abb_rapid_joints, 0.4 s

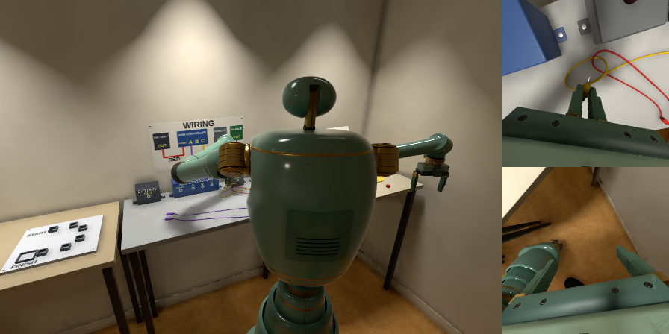R joints 79 10 79 101 55 138 22, 314 -597 122, 0 0 -100, 0 -100 0, 110. L joints 58 51 -47 103 115 -129 81, 486 311 75, 1 0 -100, -10 -100 0, 11. Torso joints 291. Base. Camera -709 174 646, 93 1 -38, 1 -100 0
T_ROB_R: MoveAbsJ [79.3,9.8,78.6,101.1,55.1,137.6,21.6], vmax, fine, tool0;
T_ROB_R: g_MoveTo 110.0;
T_ROB_L: MoveAbsJ [58.4,51.4,-46.9,103.4,114.7,-129.5,81.1], vmax, fine, tool0;
T_ROB_L: g_MoveTo 10.9;
Set_torso [290.9];
Set_base [0.0,0.0,0.0];

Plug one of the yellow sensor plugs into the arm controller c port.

T_ROB_R: MoveAbsJ [79.1,9.8,78.6,101.0,55.3,137.6,21.7], vmax, fine, tool0;
T_ROB_L: MoveAbsJ [53.4,59.7,-44.8,100.0,110.3,-119.4,93.4], vmax, fine, tool0;
T_ROB_L: g_MoveTo 0.0;
Set_base [0.1,0.0,0.0];
